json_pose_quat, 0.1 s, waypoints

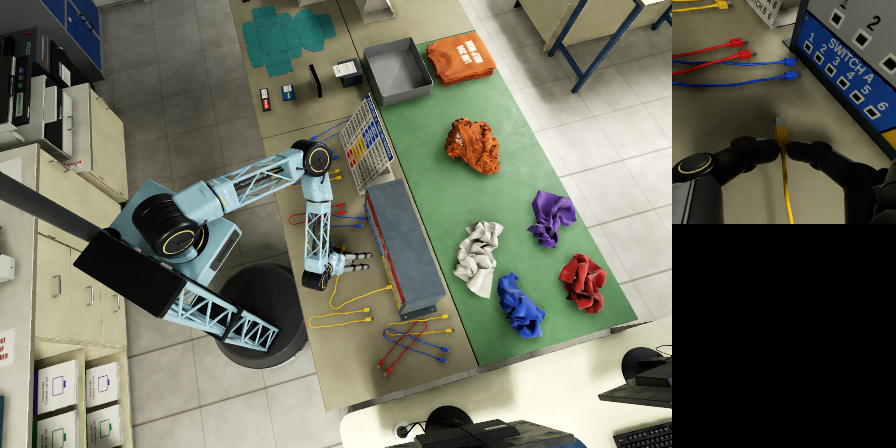R 392 -356 54, 71 -3 -70, 11 -98 15, 7, tips 0 -17 158, 30 126 155, 0 13 160, -30 122 159. Camera -26 -639 1659, 30 22 -93, 48 -88 -5
{"arm": {"position": [0.392, -0.356, 0.054], "rotation": [0.047, 0.919, 0.081, 0.383], "gripper": 0.007, "thumb": [0.000, -0.017, 0.158], "index": [0.030, 0.126, 0.155], "middle": [0.000, 0.013, 0.160], "ring": [-0.030, 0.122, 0.159]}}

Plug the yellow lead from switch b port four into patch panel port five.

{"arm": {"position": [0.390, -0.363, 0.059], "rotation": [0.060, 0.921, 0.051, 0.381], "gripper": 0.000, "thumb": [0.000, -0.009, 0.153], "middle": [0.000, 0.000, 0.153], "ring": [-0.030, 0.126, 0.156]}}
